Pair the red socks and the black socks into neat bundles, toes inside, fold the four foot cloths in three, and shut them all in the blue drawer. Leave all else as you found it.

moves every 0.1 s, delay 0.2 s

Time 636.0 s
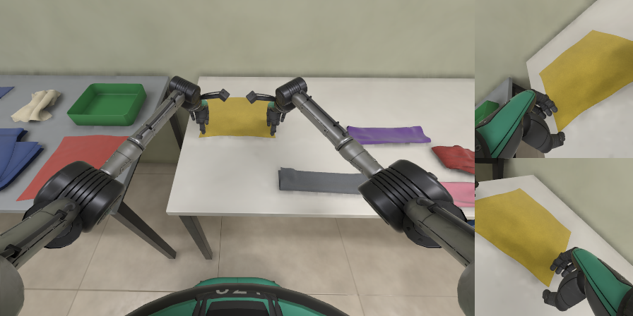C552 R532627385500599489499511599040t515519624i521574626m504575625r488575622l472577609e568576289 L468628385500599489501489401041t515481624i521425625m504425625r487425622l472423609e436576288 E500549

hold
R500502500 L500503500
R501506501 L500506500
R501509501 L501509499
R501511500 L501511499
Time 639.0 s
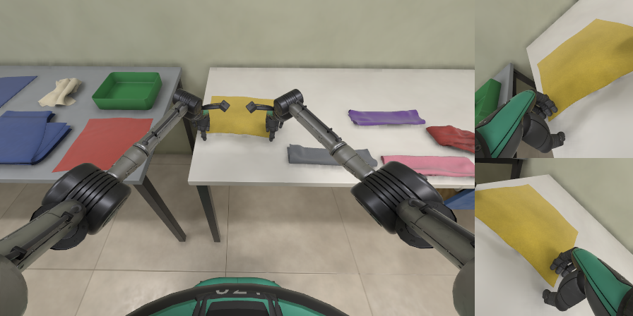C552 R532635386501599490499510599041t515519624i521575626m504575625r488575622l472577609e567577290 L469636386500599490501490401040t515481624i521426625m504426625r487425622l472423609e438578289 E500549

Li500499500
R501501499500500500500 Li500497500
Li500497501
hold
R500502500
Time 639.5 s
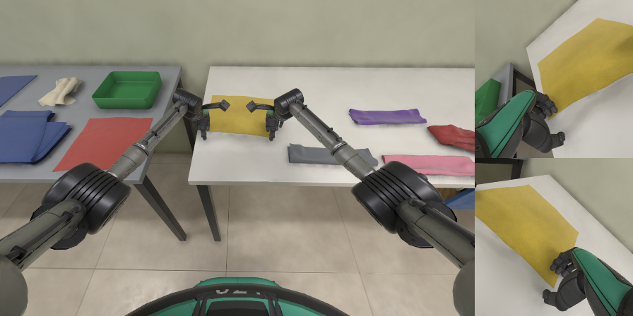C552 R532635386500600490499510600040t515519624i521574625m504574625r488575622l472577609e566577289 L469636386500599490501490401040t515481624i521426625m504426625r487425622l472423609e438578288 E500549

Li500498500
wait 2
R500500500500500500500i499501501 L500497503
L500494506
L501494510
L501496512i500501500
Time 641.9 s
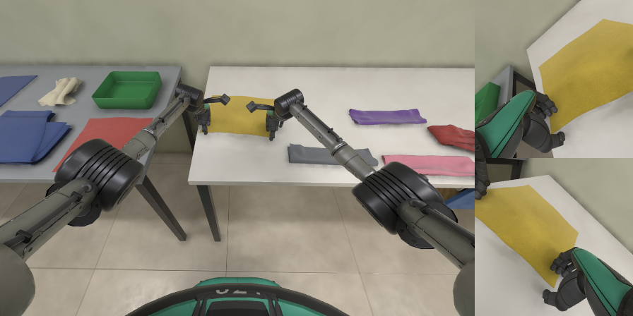C552 R532635386500600490499510600040t515519624i521575625m504574625r488575622l472577609e566577288 L469636393500599490501490401040t515481624i521426625m504426625r487425622l472423609e445569294 E500549

R500502494 L500502490
R500502491 L499502488
R501502489 L499503486
R501502488i500499500 L500503484
R501502487 L500503482i499500500
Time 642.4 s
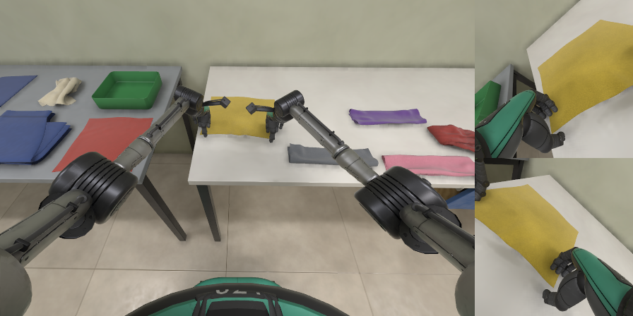C552 R532635383500600490499510600041t515519624i521576625m504575625r488575622l472577609e569579286 L469636388500600490501490400041t515481624i522425625m504425625r487425622l472423609e440576290 E500549

R501502486 L499503482
R501502484 L499503481m501500500
R500502483i500499500 L499503480
R500502482 L500503479i500501500
R500502481 L500503479
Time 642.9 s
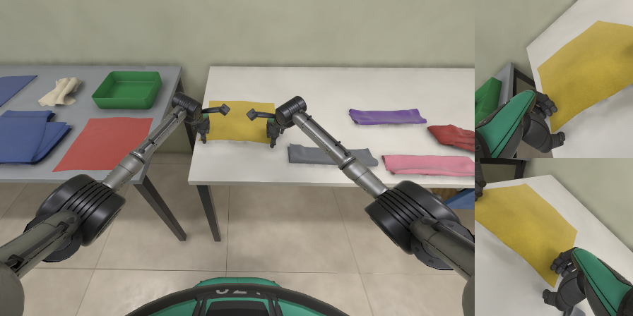C552 R532635374500600490499510600041t515519624i521575625m504575625r488575622l472577609e574583281 L469636378500600491501491400041t515481624i521425625m505425625r487425622l472423609e434583283 E500549

R501502481 L499503479m499501500
R501502481i500499500 L499503478
R501502481 L499503478
R501502481 L500503478i500501501
R501502481m499499499 L500502478e488505487
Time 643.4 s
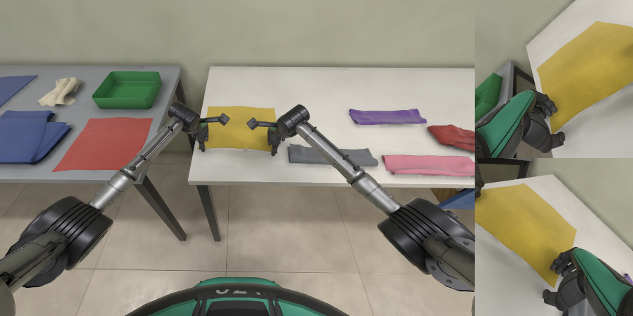C552 R532635366500600490499510600040t515519624i521574625m504575625r488575622l472577609e579587275 L469636369500600491501491400040t515481624i521425625m504426625r487425622l472423609e428588275 E500549

R500502482 L500503478
R501502482 L499503479m500499500
R501502483m500501500 L499503480
R501502483m501501501 L499503481i501501499
R501502484 L500503481i501502499
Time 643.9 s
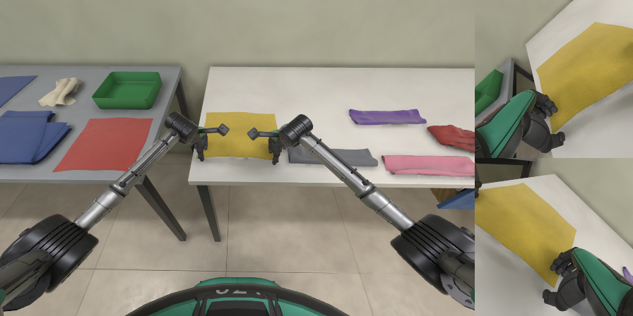C552 R532635357500600490499510600040t515519624i521574625m503574624r488575622l472577609e584589269 L469636359500600491501491400040t515481624i521425626m504426625r487425622l472423609e422591268 E500549

R500502485 L500503482
R500502486 L500503483i500501500
R501502487 L500502485
R501502488 L500502486
R501502490e507499496 L500503488
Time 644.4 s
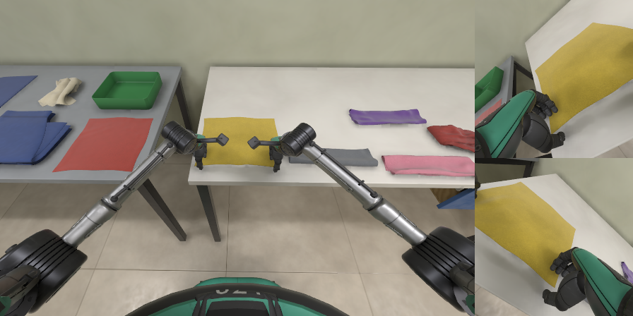C552 R532635350500600490499510600040t515519624i521574625m504575625r488575622l472577609e587590264 L469636350500600490501490400040t515481624i521426625m504426625r487425622l472423609e419593262 E500549

R501502492 L500503490
R500502495 Li499500500
hold
hold
hold
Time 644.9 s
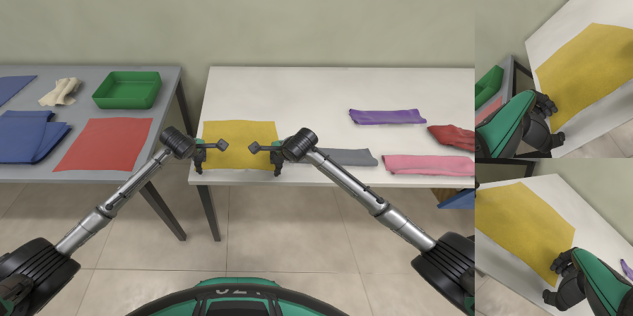C552 R532635346500600490499510600040t515519624i521574625m504575625r488575622l472577609e589590262 L469636347500600490501490400040t515481624i521426625m504426625r487425622l472423609e418593260 E500549

Li500499500m501500501
R501502497i500500501 L499502496
R501502492 L499502491i501499500
R501502487 L499503487
R501503484 L500503484
R500503482 L500503481500500500500m499500500
R500503479501500500500 L500503479501500500500
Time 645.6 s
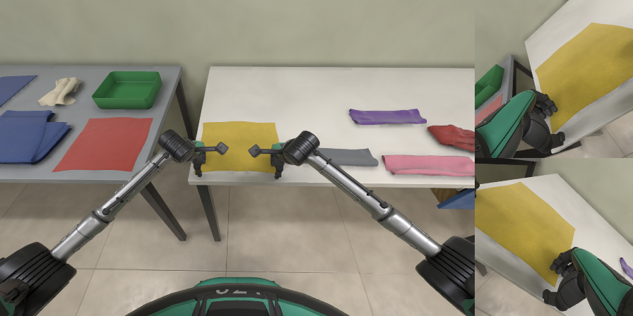C552 R533635342500600491499509600041t515519624i521575626m504575625r488575622l472577609e591590259 L469636343500600490501490400040t515481624i522425625m505426625r487425622l472423609e416594257 E500549

R501503477502500500500i500498499 L500503478502500500500i500501500
R501503478504500500500 L500504478503500500500
R501504481506500500500 L499504481506500500500i499501501
R500504486509500500500 L499505485509500500500
R500504489510500500500 L500506488510500501500e490499481
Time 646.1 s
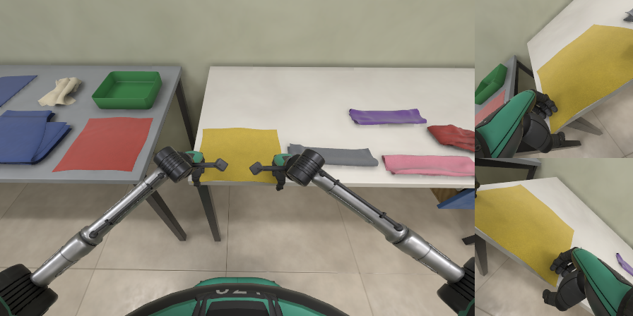C552 R533636332500600498499502600040t515519624i521574625m504575625r488575622l472577609e596590250 L469636333500600498501498400040t515481624i521425625m504426625r487425622l472423609e411595247 E500549

R500504492511500500500 L500506490511500501500i500502500e491499482
R500505494512500500500 L499506492512499500500e493499481
R500505495513500500500 L500506494512499500500i500503499
R500505495513500500500i500501500m500499500 L500506495512500500500
R500504496514500500500 L499506495513500500500
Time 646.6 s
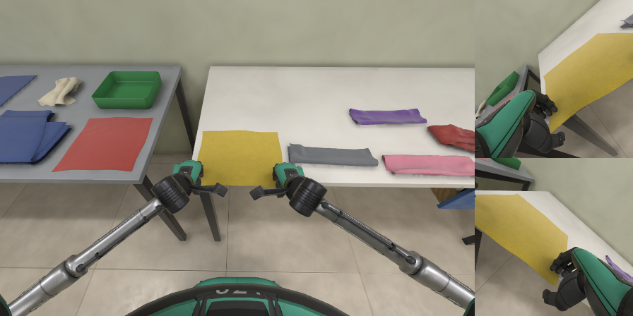C552 R533637329500598519499481598040t515519624i521574625m504575625r488575622l472577609e600591241 L469638329500598520501520402041t515481624i521426626m504425625r487425622l472423609e407595237 E500549

R500504497514500500500 L499506496513500500500
R500504498514500500500 L500506497513500500500i500499500
R500504498514500500500 L500505498514500500500
R500503499514500500500e498502487 L500505498514500500500m501502500
R500503500514500500500 L500505499513500500500
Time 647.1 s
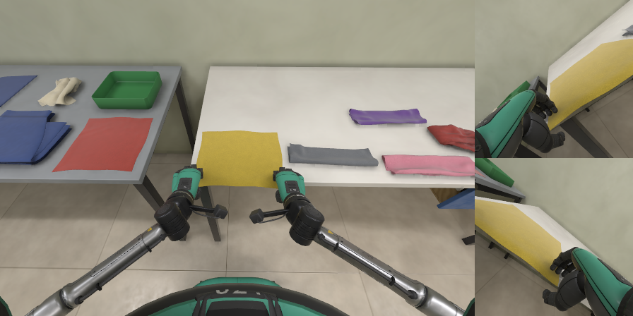C552 R533639328500591543499457591040t515519624i521575625m504574625r488575622l472577609e599592232 L469639329500590543501543410040t515481624i521426625m504425625r487425622l472423609e408595228 E500549

R500503500513500500500 L500504499513500500500
R500503500513500501500 L500504499514500500500
R500503501513500501500 L500504500513500500500
R500503501513500500500 L500503501513500500500
R499503501512500500500 L500503501512500500500m499500500
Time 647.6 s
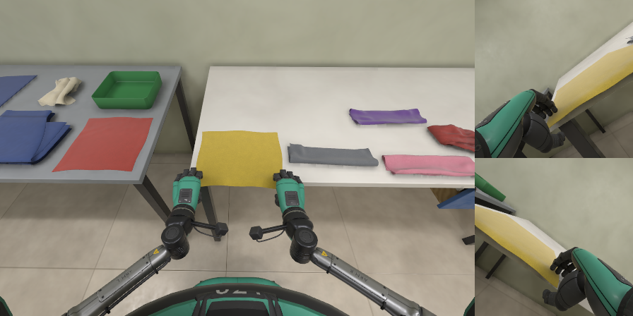C552 R533640329499578563500437578040t515519624i521575625m504574625r488575622l472577609e597593227 L469641329499578563501563422040t515481624i521426625m505426625r487425622l472423609e412597222 E500549

R500503502512500500500 L500503501512500500500
R500503502511500500500 L500502501511500500500
R500503502510500500500 L500503501510500500500m500499500
R500503502510500500500 L500503501510500500500
R500502502509500500500 L500502501509500500500
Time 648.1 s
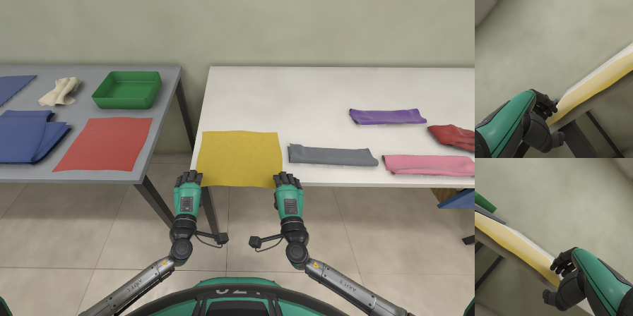C552 R533641330499562579499421562040t515519624i521575625m504574625r488575622l472577609e593595227 L469642330499562579500579438040t515481624i521426625m504426625r487425622l472423609e414598223 E500549

R500502502508500500500 L500502501508500500500
R500502501507500500500 L500502502507500500500
R500502501506500500500 L500502501506500500500
R500501501504500500500 L501501500504500500500
hold
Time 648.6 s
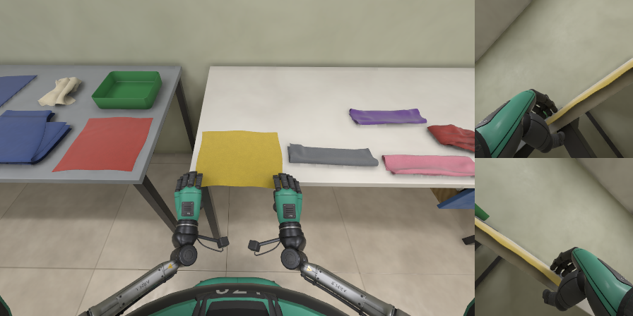C552 R533641331499551586499414551040t515519624i521575625m504574625r488575622l472577609e591597230 L469643331499551586500586449040t515481624i521426625m504425625r487425622l472423609e415599226 E500549

hold
hold
R500498500t500504500i500495500m500495500r500494500l500495500 L500498500t500495500i500505500m500505500r500505500l500505500
R500496499 L500496499
R500495499t500504500i500495500m500495500r500494500l500495500 L499495499t500495500i500505500m500505500r500505500l500505500
R500495498t500504500i500495500m500495500r500494500l500495500 L499495499t500496500i500505500m500505500r500505500l500505500
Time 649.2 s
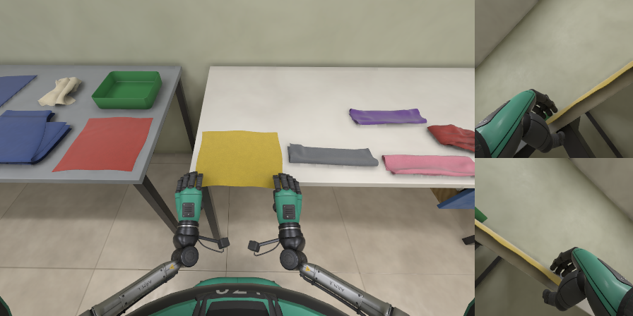C552 R533641331499550586499414550034t515522624i521571625m504570625r488570622l472573609e591597230 L469642331499550587501587450033t515477624i521430625m504429625r487429622l472427609e416599227 E500549

R500495499i500495500m500495500r500494500l500495500 L500495499t500496500i500505500m500505500r500505500l500505500
R501495499t500504500i500495500m500495500r500494500l500495500 L500495498t500496500i500505500m500505500r500505500l500505500
R501495499t500504500i500495500m500495500r500494500l500495500 L500495498t500496500i500505500m500505500r500505500l500505500
R500495498t500504500i500495500m500495500r500494500l500495500 L500495499t500496500i500505500m500505500r500505500l500505500
R500495499t500504500i500495500m500495500r500494500l500495500 L500495499t500496500i500505500m500505500r500505500l500505500
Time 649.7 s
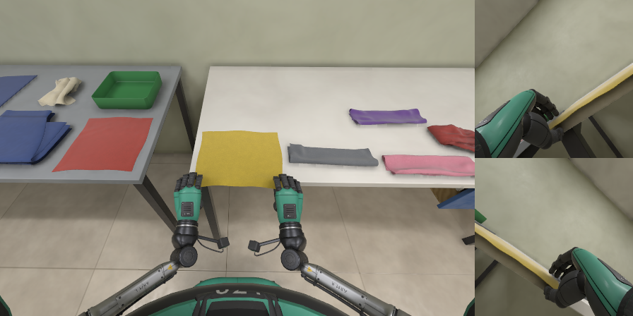C552 R533639331499550586499414550022t515527624i521564625m504564625r488562622l472566609e592596229 L469640330499550586501586450021t515472624i521437625m504436625r487436622l472433609e414598225 E500549

R500496499t500504500i500495500m500495500r500494499l500495500 L500496498t500496500i500505500m500505500r500505500l500505500
Rt499504500i500495500m500495500r500494499l500495500 Lt500495500i500505500m500506500r500505500l500505500
Rt499504500i500495500m500495500r500494500l500495500 L500499500t500495500i500505500m500506500r500506500l500505500
R500499500t500505500i500494500m500495500r500495500l500495500 Lt500495500i500506500m500506500r500506500l500505500
Rt500505500i500494500m500495500r500495500l500495500 Lt500495500i500506500m500506500r500506500l500505500
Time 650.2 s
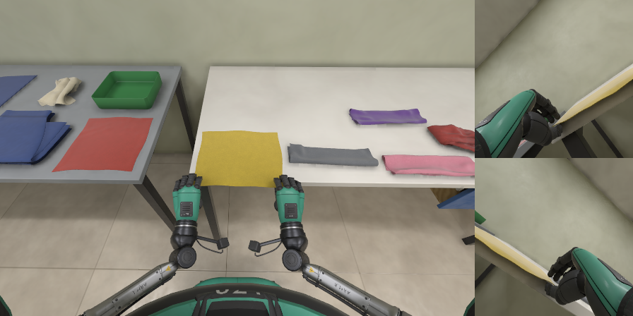C552 R533637330499550586499414550008t515533624i521556626m504556625r487553621l472558609e593596228 L469638330499550586500586450006t515466624i521444626m504444626r487444622l472442609e414598225 E500549

Rt500505500i500494499m500495500l500494500 Lt500495500i500506499m500506500r500506500l500505500
Rt500505500i500495499m500495500l500495500 Lt500493499i500506498m500505499l500505500
Rt500506500 Lt500490497i500506498l500504500
Rt500508500 Lt502475490i499514494m501508495
Rt501518494i499491497m500494497 Lt504462481i497522490m502512493
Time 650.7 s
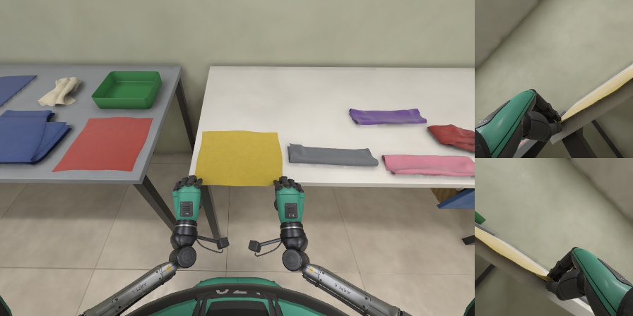C552 R533637330499550586499414550000t515537626i521549625m504549627r487547622l472549609e593596228 L469638330499550587500587450000t515463626i521449626m503450627r487452622l472450609e414598225 E500549

Rt504532485i498483492m501490494 Lt505458477i496524488m502514492
Rt505542476i496477488m502487493 Lt505462478
hold
Rt505540477m502488493
Ri496477488m502492495 L500500500
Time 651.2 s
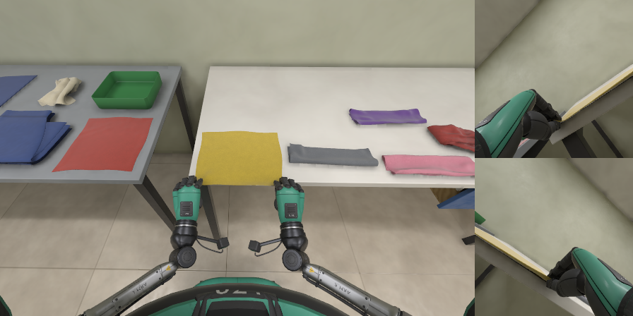C552 R533637330499550586499414550000t516542625i522549625m503544624r487547622l472549609e593596228 L469638330499550587500587450000t514458624i521450626m503453625r487453622l472451609e414598225 E500549

hold
Li497524488
hold
hold
hold
Lt506462479
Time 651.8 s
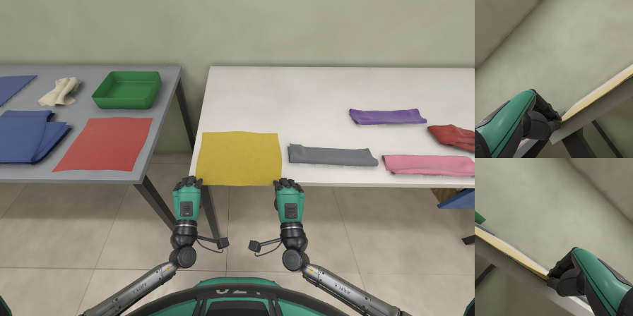C552 R533637330499550586499414550000t516542625i522549625m505544624r487547622l472549609e593596228 L469638330499550587500587450000t514458624i522450626m503453625r487453622l472451609e414598225 E500549

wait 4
R500497501498500500500 L500497502498500500500
R501494501495500500500 L500494503495500500500
R501492502493500500500 L500492504493500500500
R501490503492500500500 L500490504492500500500
R500489504491500500500 L501489505491500500500
R500489504490500500500 L500489506490500500500
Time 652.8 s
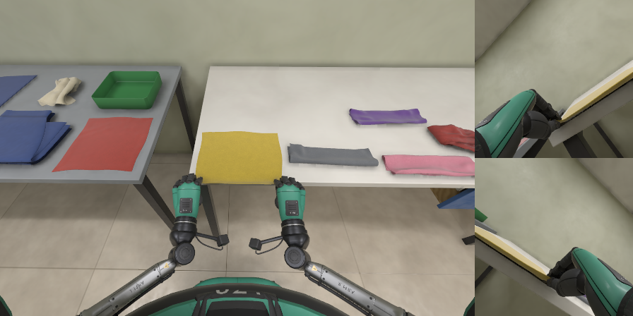C552 R533634331499557582499418557000t516542625i522549625m505544624r487547622l472549609e595594227 L469636331499556583500583444000t514457624i522450626m503453625r487453622l472451609e413597223 E500549

R500489505490500500500 L500489506489500500500
R500489506489500500500 L500489506489500500500
R500489507488500500500 L500489507488500500500
R500489509487500500500 L500489509487500500500
R500490510486500500500 L500489509486500500500
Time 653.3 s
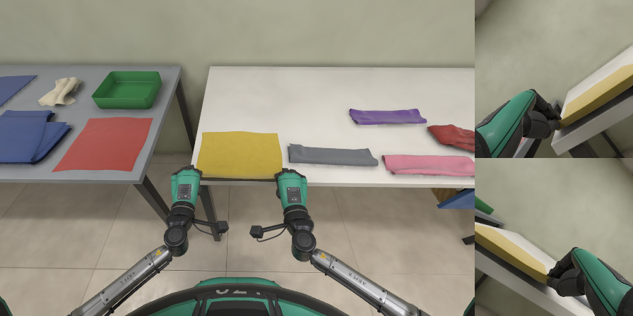C552 R533629333499571570499430571000t516542624i522549625m505544624r487547622l472549609e597593227 L469631334499571570501570429000t514457624i522450626m503453625r487453622l472451609e413597222 E500549

R500491510486500500500 L500490510486500500500
R500491510485500500500e505496523 L500492510486500500500
R500492511485500500500 L500492511485500500500t507463478
R500493512485500500500 L500493512484500500500e496497530
R500494513484500500500 L501492513484500499500e499496532
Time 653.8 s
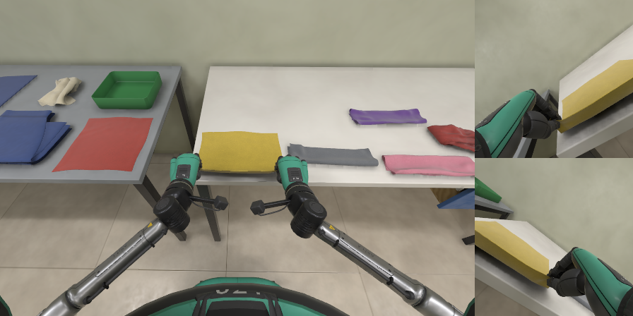C552 R533625338500586550500450586000t516543624i522550626m505544625r487547622l472549609e598592236 L469626338499586551501551414000t514457624i522450626m503453625r487453622l472451609e411597232 E500549

R500493514484499499500 L500493513484500499500
R500494514484499500500m501491494 L500494514484500500500
R500496514484500500500 L500496514484500500500
R500497514485500500500 L501496514485501500500
R500498515485500500500 L500498514485501500500
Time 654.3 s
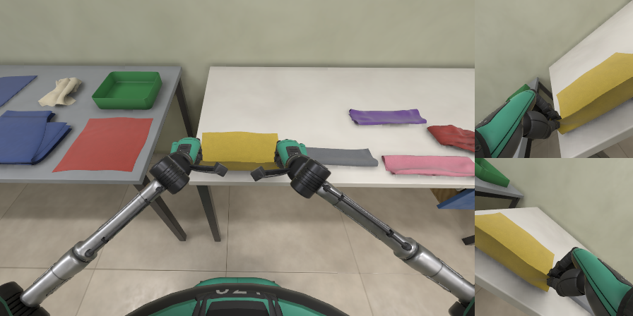C552 R533623344500597524499476597000t516543624i522550626m504544624r487547622l472549609e595591251 L469624344500597524501524403000t513457624i522450626m503453625r487453622l472451609e413596248 E500549

R499500515485500500500 L500500515485500500500
R499502515485500500500 L500501515485500500500
R500503515486500500500 L501502515486500500500
R501503515486500500500 L501503514486500499500
R501504514487500499500 L500504514487500499500
